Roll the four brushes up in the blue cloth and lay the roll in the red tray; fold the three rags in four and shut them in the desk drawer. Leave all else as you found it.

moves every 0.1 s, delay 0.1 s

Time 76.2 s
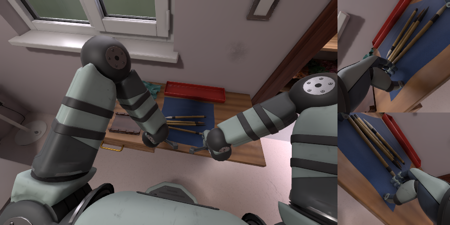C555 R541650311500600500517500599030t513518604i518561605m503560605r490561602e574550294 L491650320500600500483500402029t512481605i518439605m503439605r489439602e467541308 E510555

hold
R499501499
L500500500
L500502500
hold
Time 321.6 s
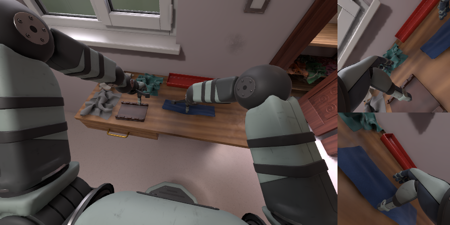C555 R525645365500600501517499598078t513494604i518585606m503584605r490585602e543547295 L464629363501600500483500401081t512511603i518411604m504410605r489409602e441524299 E510555

R502499499 L502499499
hold
hold
R501499499
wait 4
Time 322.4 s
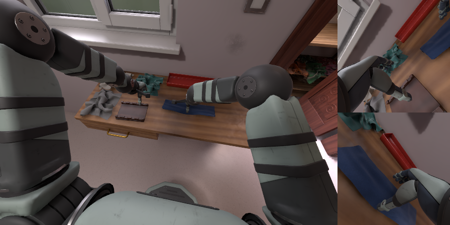C555 R526645365500600501517499598078t513494604i518585606m503584605r490585602e544547295 L465629363501600500483500401081t512511603i518411604m504410605r489409602e441524299 E510555

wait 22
R500503499t500502501r500499500
R500506499t500501500i500499500e504509504
R501507499e506511505
R502506500e506510504
R501506499e503510504
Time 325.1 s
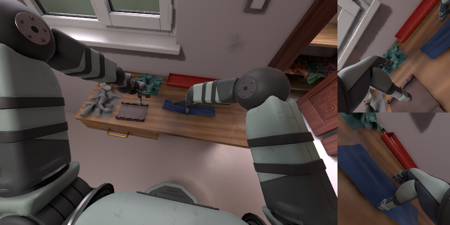C555 R526647365500600501517499598076t513495605i518584606m503584605r490585602e545550296 L465629363501600500483500401081t512511603i518411604m504410605r489409602e441524299 E510555

R501505499
R500504499
hold
hold
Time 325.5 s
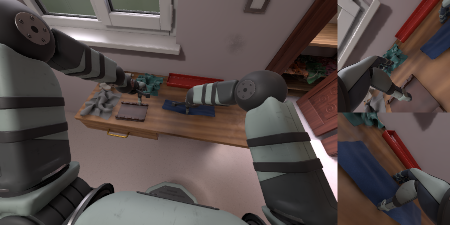C555 R526650365500600501517499598076t513495604i518584606m503584605r490584602e546552297 L465629363501600500483500401081t512511603i518411604m504410605r489409602e441524299 E510555

Rm500499500
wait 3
R501500499
R501501499
R501502498
hold
hold
